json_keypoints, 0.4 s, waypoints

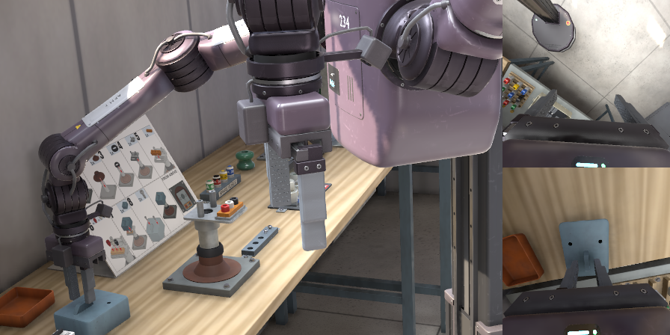R 569 -359 896, 0 0 -100, -73 69 0, 30. L 330 440 1307, 0 0 -100, 0 100 0, 110. Base. Camera 508 1164 1590, -18 -94 -30, -97 21 -8
{"right": {"points": [569.4, -359.0, 1015.7, 587.1, -376.1, 895.6, 551.1, -342.0, 895.7]}, "left": {"points": [330.0, 440.0, 1427.1, 329.7, 504.8, 1307.0, 329.8, 374.8, 1307.2]}, "base": [0.0, 0.0, 0.000]}

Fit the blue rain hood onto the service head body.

{"right": {"points": [569.2, -359.7, 1000.0, 586.6, -377.0, 880.0, 550.9, -342.6, 880.1]}, "left": {"points": [330.7, 440.0, 1426.9, 330.4, 504.9, 1306.8, 330.4, 374.9, 1306.9]}, "base": [0.1, 0.0, 0.000]}
